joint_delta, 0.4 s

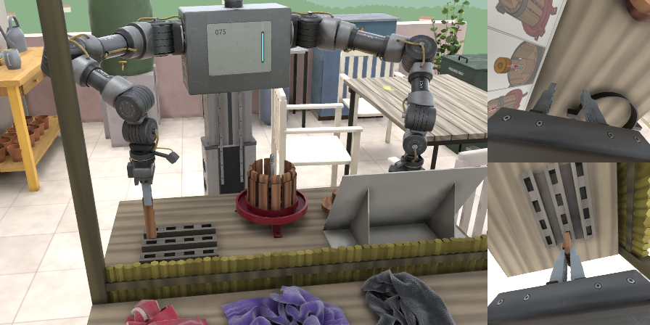R joints 95 48 -120 111 -64 -6 -112, 456 -348 171, 0 0 -100, 99 -13 0, 8. L joints 79 56 -122 87 -48 -4 -142, 455 479 50, 0 0 -100, -99 -12 0, 48. Torso joints 868. Base. Camera 1662 -349 802, -89 21 -41, 23 97 -2

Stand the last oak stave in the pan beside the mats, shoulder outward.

R580438543619430556728492 L499500500498501501499500 B500500500
